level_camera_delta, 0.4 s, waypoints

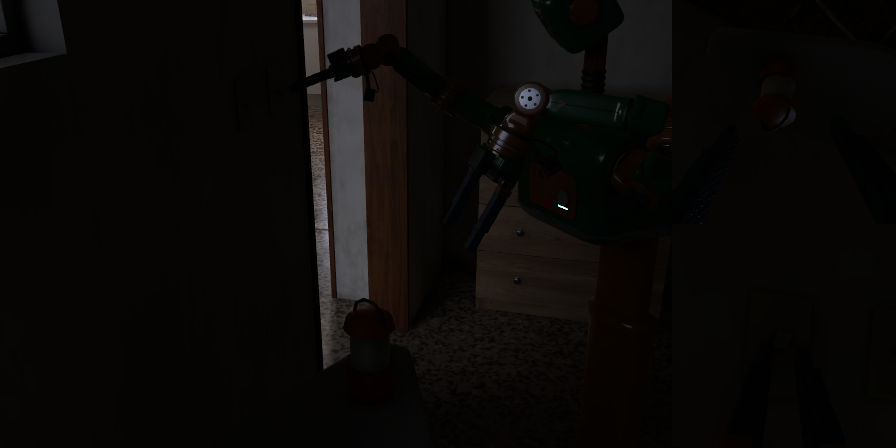R -105 300 1603, -92 34 17, -18 0 -98, 19. L 180 431 1021, -46 89 -5, 22 6 -97, 80. Camera 1608, -2 37 93, 100 4 0

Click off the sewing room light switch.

R570497487499500501561 L502499500500500500500
